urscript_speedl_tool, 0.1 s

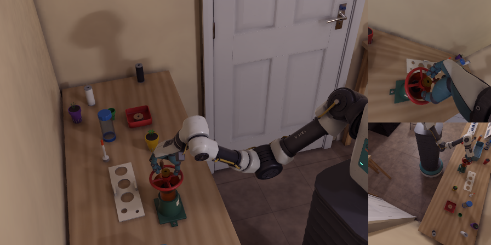R -112 1051 1002, 0 100 0, -95 0 31, 47, tips 15 16 124, 23 77 125, 6 78 125, -10 40 65, -22 40 57. Base. Camera 2097, -3 64 77, 100 5 0

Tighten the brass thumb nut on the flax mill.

speedl(in_tool([-0.004, -0.010, -0.120, -0.05, 0.23, 0.20]), a=5)
rq_move(131)
set_thumb([0.000, 0.000, 0.000])
set_index([0.000, 0.000, 0.000])
set_middle([0.000, 0.000, 0.000])
set_ring([0.001, -0.002, 0.009])
set_little([0.002, -0.001, 0.010])
set_base([0.000, 0.000, 0.00])
